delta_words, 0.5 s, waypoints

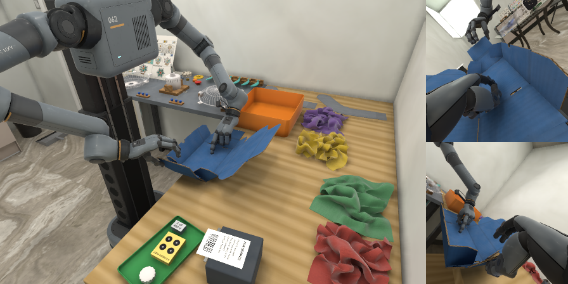R -173 519 701, 56 80 19, 76 -60 27, 52, tips 16 12 123, 27 81 125, 6 81 125, -16 82 121. L 9 638 919, -8 99 -14, 44 16 88, 0, tips 35 -77 95, 30 -110 121, 6 -40 65, -13 -38 59. Base. Camera 639, -2 55 83, 100 4 0

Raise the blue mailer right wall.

R right 36 up 20 away 69 tipnear 3 ccw 16 tipleft 5 close 7t501506500i500497499m500498499r501493500 L right 1 down 10 away 5 tipaway 2 tipright 1t500500500i498516504m500500500r500500500 B500500500
